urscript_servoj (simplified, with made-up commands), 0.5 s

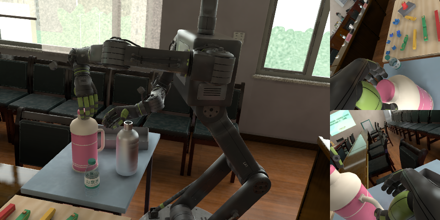R joints 12 38 -73 129 -42 -83 150, 373 -87 155, 65 54 -53, 64 -77 0, 40, tips 15 20 125, 21 75 125, 4 75 125, -12 75 122, -28 77 109. L joints 93 -11 -107 54 96 -114 166, 474 -7 245, -5 0 -100, 23 -97 -1, 58, tips 15 -10 125, 21 -83 126, 4 -83 126, -12 -80 122, -27 -81 109. Torso joints 410. Base. Camera 361 1035 670, -19 -91 -36, -98 17 8
right: servoj([0.2127, 0.6657, -1.2684, 2.2595, -0.7252, -1.4462, 2.6136])
right: rq_move(149)
right: set_thumb([0.015, 0.020, 0.125])
right: set_index([0.021, 0.075, 0.125])
right: set_middle([0.004, 0.075, 0.125])
right: set_ring([-0.012, 0.075, 0.122])
right: set_little([-0.028, 0.077, 0.109])
left: servoj([1.6168, -0.1996, -1.8722, 0.9467, 1.6824, -1.9982, 2.8917])
left: rq_move(101)
left: set_thumb([0.015, -0.010, 0.125])
left: set_index([0.021, -0.083, 0.126])
left: set_middle([0.004, -0.083, 0.126])
left: set_ring([-0.012, -0.080, 0.122])
left: set_little([-0.027, -0.081, 0.109])
set_torso([0.410])
set_base([0.000, 0.000, 0.0000])

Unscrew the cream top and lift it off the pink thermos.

right: servoj([0.2127, 0.6575, -1.2696, 2.2568, -0.7276, -1.4495, 2.6096])
right: rq_move(147)
right: set_thumb([0.015, 0.019, 0.124])
left: servoj([1.6174, -0.1923, -1.8719, 0.9557, 1.6818, -1.9971, 2.8935])
left: rq_move(99)
left: set_ring([-0.012, -0.084, 0.122])
left: set_little([-0.027, -0.087, 0.109])
